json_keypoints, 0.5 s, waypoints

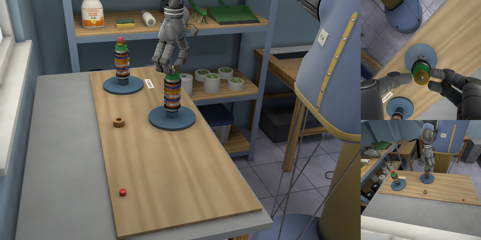R 614 -137 200, 0 1 -100, 63 78 1, 35, tips 0 -30 158, 15 28 159, -15 27 160. Base. Camera 731 974 668, -11 -85 -51, -99 12 2
{"arm": {"points": [613.8, -137.8, 319.5, 596.8, -158.1, 199.3, 631.4, -115.3, 199.8], "thumb": [0.0, -30.3, 158.1], "index": [15.2, 27.8, 159.4], "middle": [-15.2, 26.7, 159.8]}, "base": [0.0, 0.0, 0.000]}

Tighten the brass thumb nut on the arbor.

{"arm": {"points": [615.4, -136.0, 319.6, 623.8, -161.9, 199.5, 608.6, -109.1, 199.6], "thumb": [0.0, -29.1, 157.9], "index": [15.2, 28.0, 159.9], "middle": [-15.2, 27.5, 159.7]}, "base": [0.0, 0.1, 0.000]}
